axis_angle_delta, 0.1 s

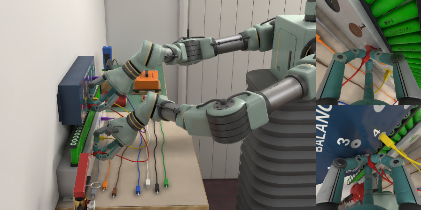R 731 76 200, 76 7 -65, -64 -7 -76, 12, tips 0 -10 143, 13 7 144, -15 8 145. L 712 144 65, 74 -8 -67, 66 -8 74, 13, tips 0 12 143, 13 -8 144, -15 -7 145. Base. Camera 549 1194 635, -2 -93 -37, -100 2 0

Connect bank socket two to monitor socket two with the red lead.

right position: -1.0 0.0 -0.4; rotation: 0.06 -0.98 -0.18 11.2; gripper: 1.2; thumb: 0.0 0.0 0.0; index: 0.0 0.0 0.0; middle: 0.0 0.0 0.0
left position: -0.9 -0.1 -0.3; rotation: -0.07 -0.97 0.24 12.3; gripper: 1.9; thumb: 0.0 0.5 0.2; index: 0.2 -0.1 0.2; middle: -0.1 -0.2 0.1
base: 0.0 0.0 0.0
